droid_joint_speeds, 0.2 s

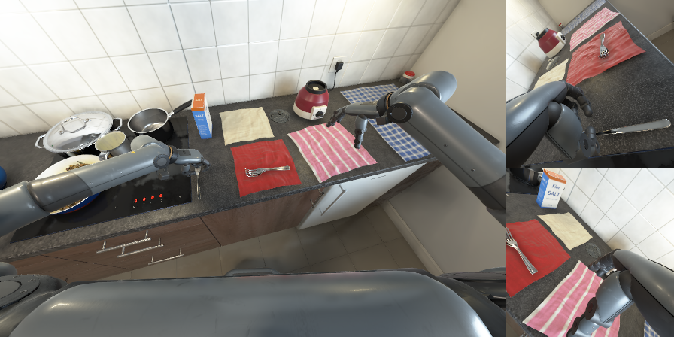R joints 8 71 -2 122 72 -68 10, 535 -320 1119, -1 1 -100, 90 43 0, 96, tips 17 -13 122, 29 106 123, 6 107 125, -18 107 121. L joints 32 72 -55 112 80 -37 -19, 522 208 933, 1 -1 -100, -53 85 -1, 7, tips 17 -30 107, 25 -63 109, 6 -44 74, -13 -40 66. Torso joints 776. Base. Head -2 55. Camera 122 -2 1520, 57 -2 -82, -3 -100 0

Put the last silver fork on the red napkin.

[-0.01, 0.00, 0.01, 0.00, 0.00, 0.00, 0.00, 0.00, 0.000, 0.000, 0.000, 0.000, 0.000, 0.000, 0.000, 0.000, 0.000, 0.000, 0.000, 0.000, 0.01, 0.01, 0.01, -0.04, 0.14, -0.02, -0.19, 0.92, 0.000, 0.000, 0.000, 0.000, 0.000, 0.000, 0.000, 0.000, 0.000, 0.000, 0.000, 0.000, 0.000, 0.000, 0.000, 0.00, 0.00, 0.00]
